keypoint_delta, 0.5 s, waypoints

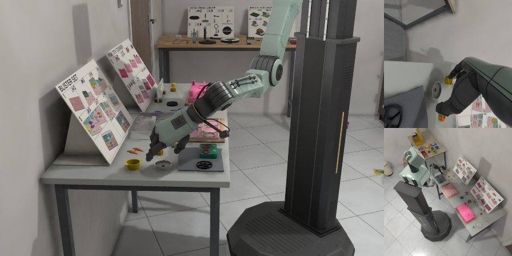R -94 548 1255, -33 80 50, -83 0 -56, 55, tips 20 5 148, 20 107 150, 8 52 89, -13 49 80. Base. Camera 601, 0 35 94, 100 1 0

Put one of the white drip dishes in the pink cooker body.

R501529506488500491514500508t500511500i500490500r500500500 B500500500
